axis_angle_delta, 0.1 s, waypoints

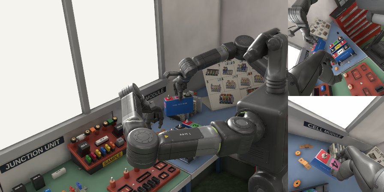R 541 -79 1043, 0 0 -100, 87 -49 0, 19, tips 16 24 124, 15 72 125, 6 45 63, -10 43 56, -22 41 51. L 408 233 1052, 0 0 -100, -1 100 0, 24, tips 15 -19 124, 15 -74 126, 6 -43 74, -10 -40 66, -22 -39 59. Base. Camera -412 1020 1724, 68 -61 -41, -69 -72 -8

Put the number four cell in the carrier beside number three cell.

right position: -1.3 0.0 1.5; rotation: 0.00 0.01 1.00 10.0; gripper: 0.4; thumb: 0.4 4.2 -1.9; index: 0.8 -4.3 -2.1; ring: 0.1 0.0 0.0; little: 0.0 0.0 0.0
left position: 0.0 0.0 0.0; rotation: 0.77 0.55 -0.31 0.3; gripper: 2.5; thumb: 0.0 0.1 0.0; index: 0.0 0.0 0.0; middle: 0.0 0.0 0.0; ring: 0.0 0.0 0.0; little: 0.0 0.0 0.0
base: 0.0 0.0 0.0
